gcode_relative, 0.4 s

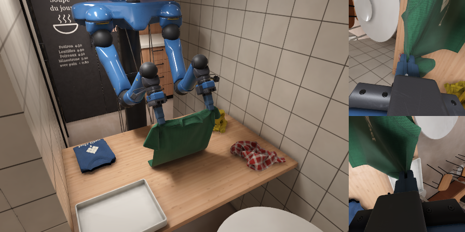R 653 -129 319, 52 0 -86, 86 0 52, 4. L 653 131 320, 52 0 -85, -85 0 -52, 4. Base. Camera 1377 -459 829, -75 41 -52, 47 88 1

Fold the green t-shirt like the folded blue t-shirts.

T1 G91 G1 X25.2 Y0.0 Z53.9 A0.0 B-8.6 C0.1 S0.0
T2 G91 G1 X24.4 Y-0.3 Z53.9 A0.4 B-8.7 C-0.1 S0.0
